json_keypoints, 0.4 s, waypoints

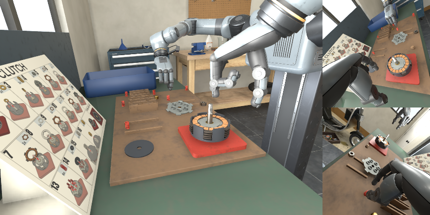R 512 -194 80, 0 0 -100, 27 96 0, 4, tips 25 27 124, 25 61 124, 6 35 76, -12 33 68. L 586 277 185, 1 0 -100, -44 90 0, 45, tips 17 -4 123, 27 -88 125, 6 -44 75, -13 -40 67. Base. Camera 849 541 310, -35 -86 -38, -92 40 -6
{"right": {"points": [512.1, -194.3, 199.7, 509.0, -205.6, 79.7, 515.6, -182.2, 79.8], "thumb": [25.0, 27.3, 123.8], "index": [24.8, 61.5, 124.2], "middle": [5.6, 34.9, 76.5], "ring": [-12.4, 32.9, 67.8]}, "left": {"points": [584.9, 276.7, 305.0, 571.2, 305.9, 184.9, 599.9, 247.5, 185.1], "thumb": [16.7, -4.4, 123.4], "index": [27.3, -88.2, 124.8], "middle": [5.6, -43.7, 74.9], "ring": [-13.1, -40.2, 66.9]}, "base": [0.0, 0.0, 0.000]}

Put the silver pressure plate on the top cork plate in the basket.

{"right": {"points": [511.9, -193.2, 199.5, 508.7, -205.3, 79.5, 515.3, -181.6, 79.5], "thumb": [25.1, 27.6, 123.9], "index": [25.3, 61.4, 124.3], "middle": [5.6, 35.0, 76.3], "ring": [-12.7, 33.1, 67.5]}, "left": {"points": [585.1, 276.4, 304.9, 569.6, 309.0, 184.9, 600.5, 243.6, 185.0], "thumb": [16.7, 1.6, 124.4], "index": [28.3, -96.2, 125.8], "middle": [5.6, -43.7, 75.7], "ring": [-13.2, -40.4, 67.0]}, "base": [0.1, 0.0, -0.001]}
